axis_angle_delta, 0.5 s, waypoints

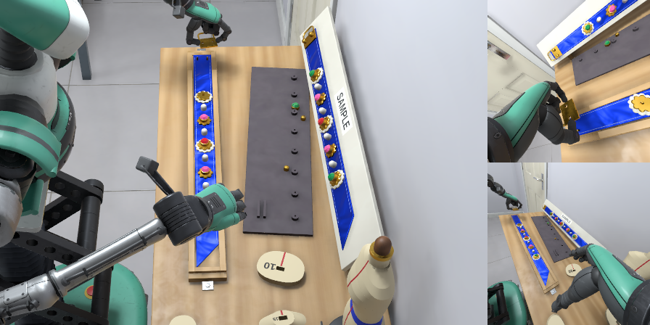R 391 -242 277, -21 37 -91, 80 60 6, 96, tips 15 -12 123, 21 106 124, 4 106 125, -13 107 122, -28 104 102. L 417 513 86, 0 0 -100, -99 -17 0, 25, tips 17 -20 107, 18 -75 108, 7 -45 63, -10 -43 56, -22 -42 51. Base. Camera 394 -1116 1305, 6 70 -71, 100 -6 2

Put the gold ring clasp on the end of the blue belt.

right position: 0.0 0.0 0.0; thumb: 0.0 0.0 0.0
left position: -1.5 2.0 -1.6; rotation: 0.00 0.00 -1.00 9.3; gripper: 1.0; thumb: 0.1 -1.6 -0.5; index: 0.2 1.6 -0.6; middle: 0.0 0.0 0.0; ring: 0.0 0.0 0.0; little: 0.0 0.0 0.0
base: 0.0 0.0 0.0
